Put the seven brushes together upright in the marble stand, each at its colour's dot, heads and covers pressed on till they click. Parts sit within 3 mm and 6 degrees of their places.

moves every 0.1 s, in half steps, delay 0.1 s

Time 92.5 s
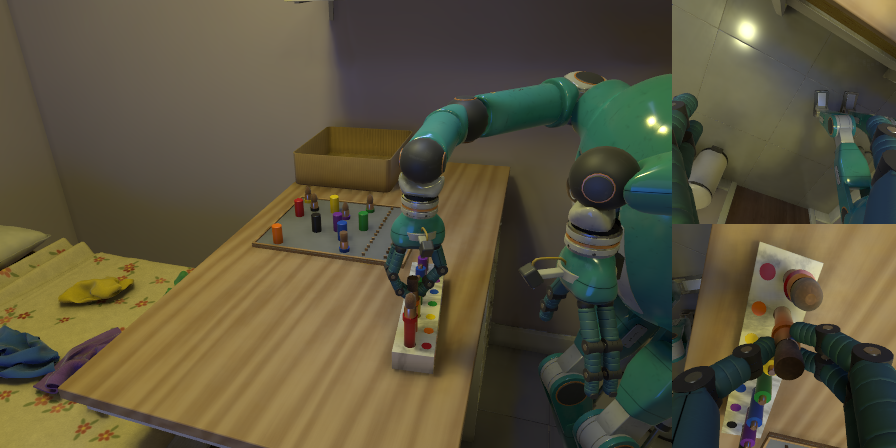C526 R527627441495600497401495490009t500486644i512513646m488513646e561571510 L572615386501600500492500600126t500575645i512426647m488426647e636549350

R499534502t500532480i500473486m500473486
R499530502t500532480i500474487
R499530502
hold
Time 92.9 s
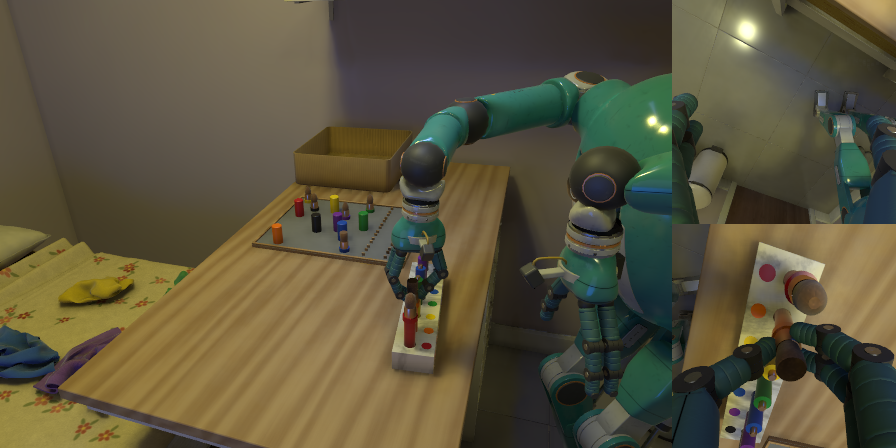C526 R527628441495600497401494490008t500487643i512513645m488513646e561572510 L572615386501600500492500600126t500575645i512426647m488426647e636549350

hold
R498522504t500524487i500480491m500479491
R498514504t500509497i500493498m500492498
R497506501t500499500i500501500m500501500
R499500502t500498500i500502500m500502500
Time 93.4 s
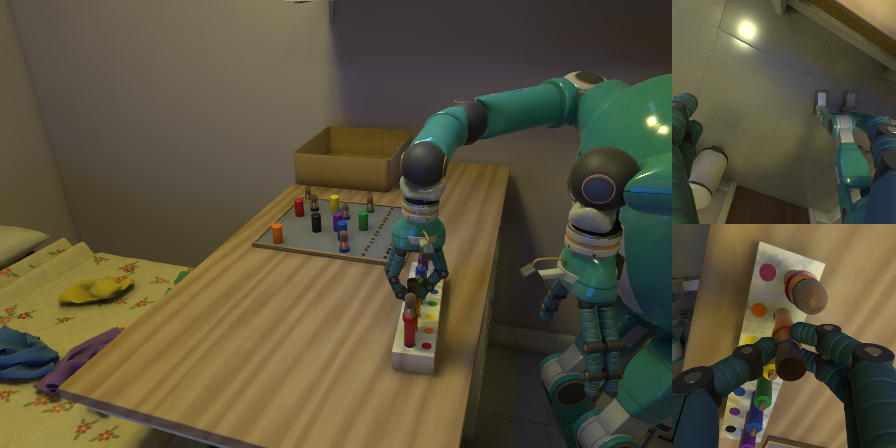C526 R527628441495600497401494490009t500487644i512513646m488513646e560572511 L572615386501600500492500600126t500575645i512426647m488426647e636550350

Rt500498500i500503500m500503500
Rt500497500i500504500m500504500
R500500500t500494500i500506500m500506500
Rt500493501i500506501m500506501
